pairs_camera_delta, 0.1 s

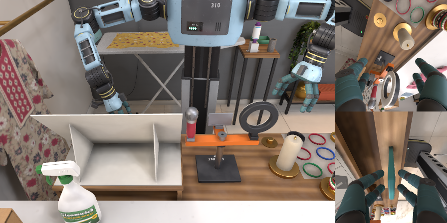R -173 36 1012, 37 74 57, 2 -62 79, 28, tips 19 -22 131, 19 22 131, -19 22 131, -19 -22 131. L 425 -40 842, -28 85 45, 49 53 -70, 99, tips 19 58 131, 19 -57 131, -19 -58 131, -19 58 131. Base. Camera 780, -2 -79 -61

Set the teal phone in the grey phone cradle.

R: position x=+1 y=+0 z=+1 rotation rx=-0.1 ry=-0.1 rz=+0.1 grip=-6 thumb thumb_x=+0 thumb_y=+4 thumb_z=+0 index index_x=+0 index_y=-4 index_z=+0 middle middle_x=+0 middle_y=-5 middle_z=+0 ring ring_x=+0 ring_y=+4 ring_z=+0 | L: position x=+0 y=+0 z=+0 grip=+1 thumb thumb_x=+0 thumb_y=+0 thumb_z=+1 index index_x=+0 index_y=+0 index_z=+0 middle middle_x=+0 middle_y=+0 middle_z=+0 ring ring_x=+0 ring_y=-1 ring_z=-1
